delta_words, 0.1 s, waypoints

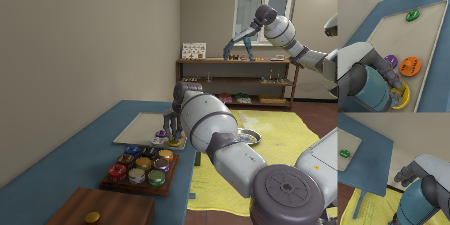R 397 148 1272, 0 100 0, -91 0 41, 119, tips 21 -14 152, 30 130 154, 6 130 155. L 16 425 838, 0 100 0, 55 0 -84, 4, tips 21 -45 153, 34 -68 155, 9 -69 154. Base. Camera 1265, -1 35 94, 100 2 0

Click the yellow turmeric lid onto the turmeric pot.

R right 0 L up 16 ccw 1 close 4t501487496i498507497m499505498 B500500500
